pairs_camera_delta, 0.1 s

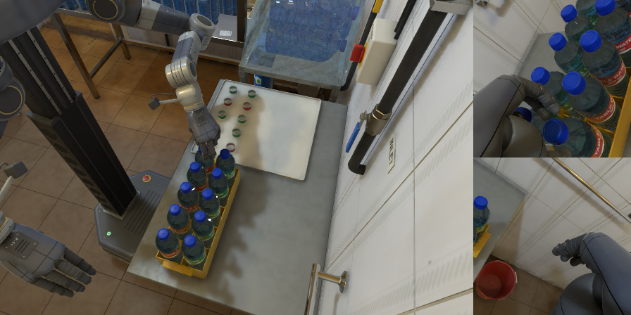R -342 209 631, 1 56 83, 92 33 -23, 96, tips 15 -12 123, 21 106 124, 4 106 125, -13 107 122, -28 104 102. L -104 -26 969, 0 56 83, -52 -71 48, 44, tips 15 -17 125, 24 -76 126, 6 -76 125, -10 -42 62, -22 -40 56. Base. Camera 995, -1 -56 -83

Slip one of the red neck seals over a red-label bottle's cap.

R: position x=+0 y=+0 z=+0 rotation rx=-0.1 ry=+0.0 rz=+0.0 | L: position x=+0 y=-2 z=-3 grip=+5 thumb thumb_x=+0 thumb_y=+3 thumb_z=+0 index index_x=+0 index_y=-3 index_z=+0 middle middle_x=+1 middle_y=-3 middle_z=+0 ring ring_x=+0 ring_y=+0 ring_z=+1 little little_x=+0 little_y=+0 little_z=+1 | base forward=+0 left=+0 turn_left=+0.0
